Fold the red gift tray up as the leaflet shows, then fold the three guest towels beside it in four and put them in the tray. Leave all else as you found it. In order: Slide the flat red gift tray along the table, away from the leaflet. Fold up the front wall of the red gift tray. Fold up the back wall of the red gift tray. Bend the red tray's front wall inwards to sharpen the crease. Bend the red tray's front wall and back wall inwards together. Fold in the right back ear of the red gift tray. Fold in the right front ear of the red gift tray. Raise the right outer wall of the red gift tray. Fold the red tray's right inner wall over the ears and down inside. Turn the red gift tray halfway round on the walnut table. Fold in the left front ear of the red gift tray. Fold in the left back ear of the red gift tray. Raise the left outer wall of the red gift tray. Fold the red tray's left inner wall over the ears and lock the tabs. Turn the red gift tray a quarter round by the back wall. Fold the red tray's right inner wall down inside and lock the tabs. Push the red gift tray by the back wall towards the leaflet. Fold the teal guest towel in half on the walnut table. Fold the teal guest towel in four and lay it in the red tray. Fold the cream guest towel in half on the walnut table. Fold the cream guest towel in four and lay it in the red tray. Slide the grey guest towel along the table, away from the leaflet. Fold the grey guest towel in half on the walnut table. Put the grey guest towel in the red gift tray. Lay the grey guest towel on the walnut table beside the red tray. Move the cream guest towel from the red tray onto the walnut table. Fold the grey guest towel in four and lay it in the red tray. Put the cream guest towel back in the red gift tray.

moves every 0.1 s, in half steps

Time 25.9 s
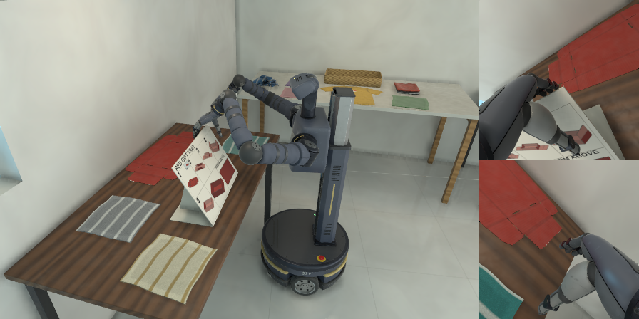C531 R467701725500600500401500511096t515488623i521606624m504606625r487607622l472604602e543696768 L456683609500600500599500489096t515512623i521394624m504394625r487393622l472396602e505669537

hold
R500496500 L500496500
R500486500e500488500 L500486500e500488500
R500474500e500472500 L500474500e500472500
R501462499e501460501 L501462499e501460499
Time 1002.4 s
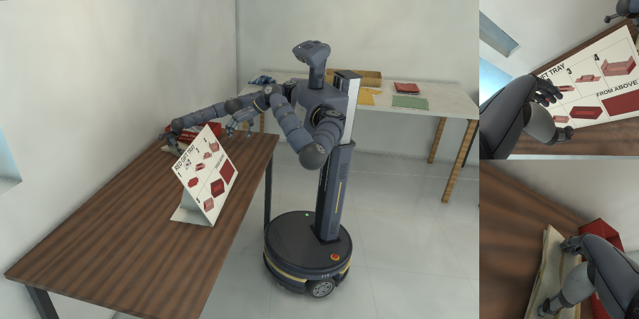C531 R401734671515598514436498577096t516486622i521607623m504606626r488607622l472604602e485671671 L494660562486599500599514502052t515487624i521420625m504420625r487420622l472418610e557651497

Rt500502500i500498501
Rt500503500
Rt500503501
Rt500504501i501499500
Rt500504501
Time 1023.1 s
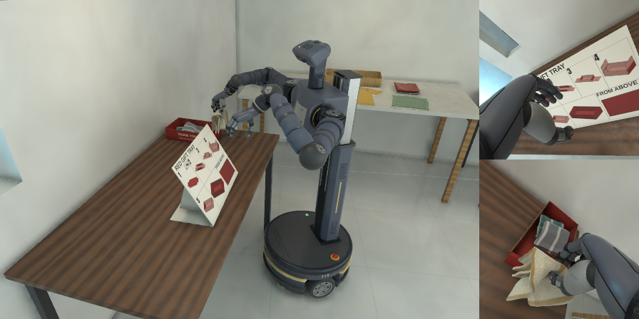C531 R463694706498600501406498534010t516537623i520562625m504563625r488559622l473560609e539654760 L494660562486599500599514502052t515487624i521420625m504420625r487420622l472418610e557651497

R473540515497500494500
R465538516497500491500
R458536514497500491500
R456534514496500493500
R456530514496500493500t500505499
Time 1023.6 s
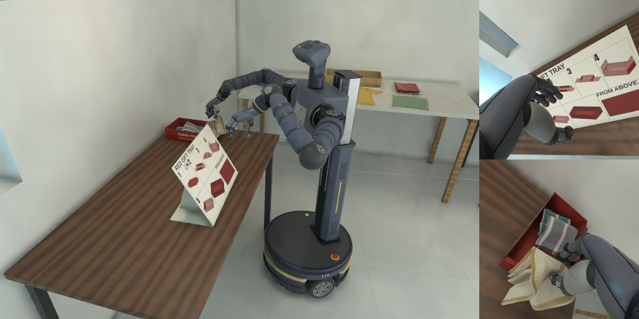C531 R454705710506600498406506534010t516537623i520562625m504563625r488559622l473560609e534655758 L494660562486599500599514502052t515487624i521420625m504420625r487420622l472418610e557651497

R457528518497500491500
R458528517497500491500
R458524514496500493500i500496499r500499499
R458520514496500493500t500506498
R460516516499500493500
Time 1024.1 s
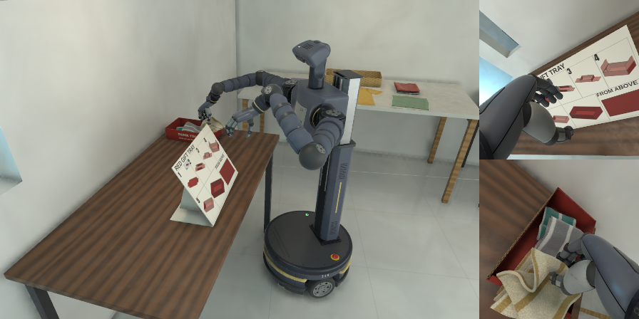C531 R442711714514599494407515533010t516537623i520562625m504563625r488558621l473560609e526657754 L494660562486599500599514502052t515487624i521420625m504420625r487420622l472418610e557651497

R461514514499500493500e468500483
R463510513497500494500e471496483
R464506514497500494500
R467506512497500494500
R467506512499500496500
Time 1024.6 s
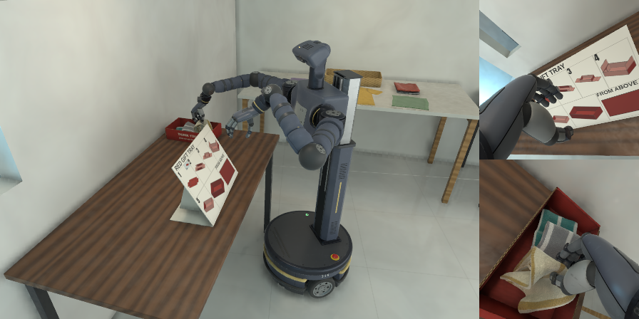C531 R433714717520598492408522533010t516537623i520562625m504563625r488558621l473560609e518658749 L494660562486599500599514502052t515487624i521420625m504420625r487420622l472418610e557651497

R468506513500500497500
R470506512
R471504510
R476504509500500500500
R486506505
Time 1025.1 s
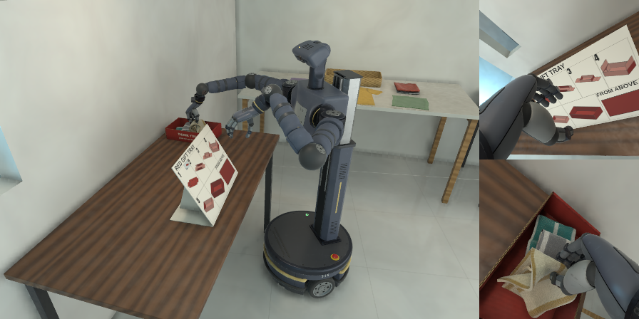C531 R425716720522597492408523533010t516537623i520562625m504563625r488558621l473560609e513659745 L494660562486599500599514502052t515487624i521420625m504420625r487420622l472418610e557651497

R494508503501500504500
R500510500504500510500
R504514499505502512500
R507518499504500513500
R510518496502500511500
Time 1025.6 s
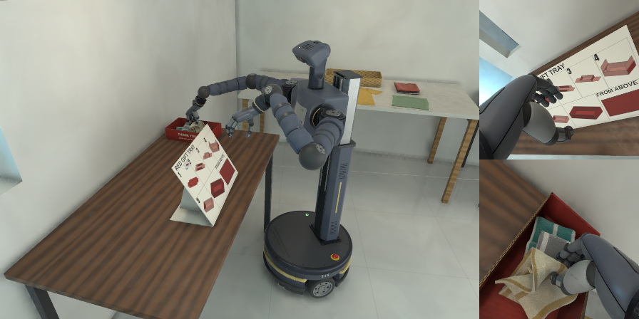C531 R424719720514599495407515534009t516538623i520562625m504563625r488558621l473560609e515660746 L494660562486599500599514502052t515487624i521420625m504420625r487420622l472418610e557651497

R509512497501500507500
hold
hold
hold
R499498501499500496500t500504499
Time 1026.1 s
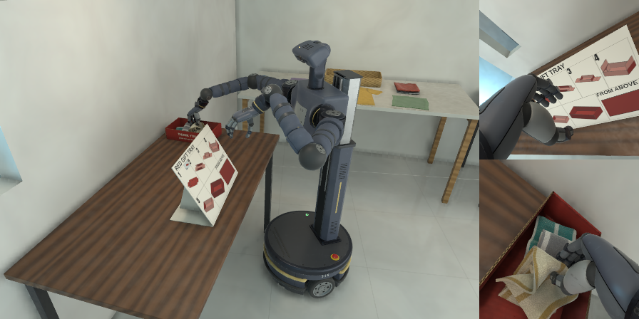C531 R425721720512599495407513534009t516538623i520562625m504563625r488558621l473560609e516660748 L494660562486599500599514502052t515487624i521420625m504420625r487420622l472418610e557651497

R497496500499500493500t499498500i500499500m500501500r500503500l500503501
R494494500t499493501i501502500m500502500r500507500l500506501
R493492501t499490501i501504500m500503500r500508500l500508500
R494490503t499489501i500507500m500505500r500508500l500508500
R494490503501500504500t500493500i500504500m500503500r500504500l500504500
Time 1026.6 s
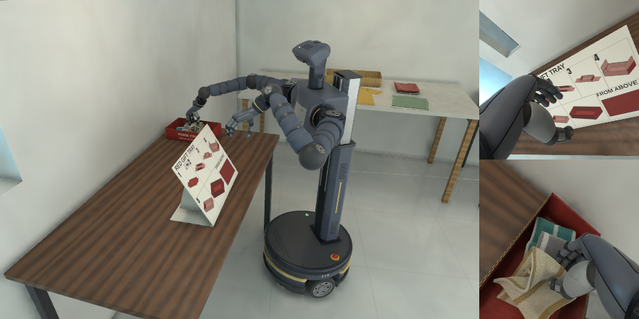C531 R424719720514599495407515534026t515527624i521567625m504567625r488567621l473570609e515660746 L494660562486599500599514502052t515487624i521420625m504420625r487420622l472418610e557651497

R494488503503500506500t500494500i500506500m500505500r500506500l500506500
R497486503503500509500i500503500r500504500l500504500
R496482501503500509500t500494500i500506500m500506500r500506500l500506500
R497480503504500510500t500496500
R500476500504500510500t500494500i500506500m500506500r500505500l500505500
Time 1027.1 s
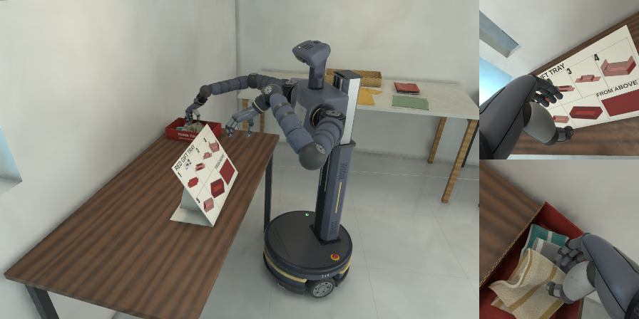C531 R423715721506600498406506534039t515520624i521574625m504574625r488574621l473577610e516659748 L494660562486599500599514502052t515487624i521420625m504420625r487420622l472418610e557651497

R501472499503500509500
R504468499503500509500t500495500i500504500m500504500r500505500l500505500
R506464497503500509500i500503500m500503500
R512460495503500509500t500497500m500503500r500503500l500503500
R517458495504500507500
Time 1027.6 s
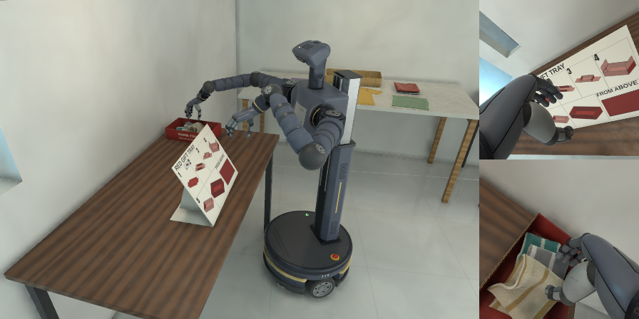C531 R424705720498600500406498534051t514514624i521579625m504580625r487580621l472582610e520658750 L494660562486599500599514502052t515487624i521420625m504420625r487420622l472418610e557651497

R527458491503500506500
R534460487503500506500
R540464484501500504500
R542472486501500504500
R527484491
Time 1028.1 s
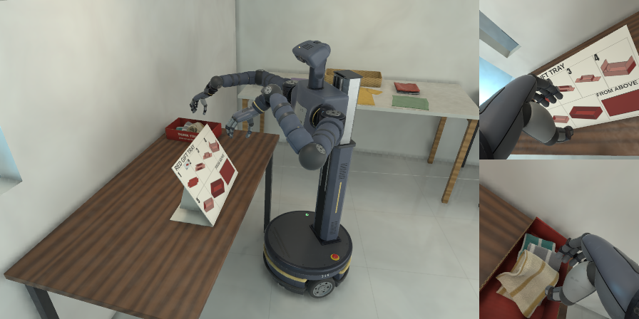C531 R433696717493600502406492534052t514513624i521580625m504581625r487580621l472583610e526656754 L494660562486599500599514502052t515487624i521420625m504420625r487420622l472418610e557651497

hold
hold
hold
hold
hold
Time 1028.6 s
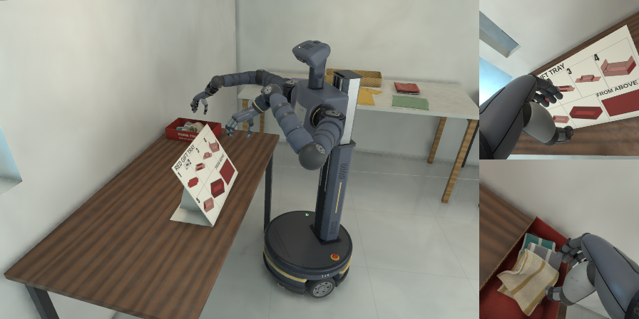C531 R434696717493600502406493534052t514513624i521580625m504581625r487580621l472583610e527656754 L494660562486599500599514502052t515487624i521420625m504420625r487420622l472418610e557651497

R482500481500484497500t501498500i500502500m500501500r500502500l500502500
R465502462500470494500t501497500i500504500m500503500r500503500l500503500
R458506455500464494500e463496480
R461510458502462496500t500497500i500503500m500503500r500503500l500502500
R465510462500462497500
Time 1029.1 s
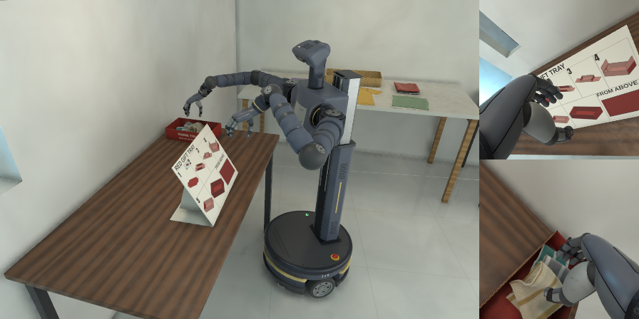C531 R425697708497600502400497506059t515510624i521584625m504584625r487584621l472587610e520655750 L494660562486599500599514502052t515487624i521420625m504420625r487420622l472418610e557651497

R467514465499464496500t500497500i500503500m500503500r500503500l500503500
R469514469500464494500
R471518469502462496500t500497500i500503500m500503500r500503500l500502499
R475520474502462496500
R481520477500464494500t500497500i500503500m500503500r500503500l500502499
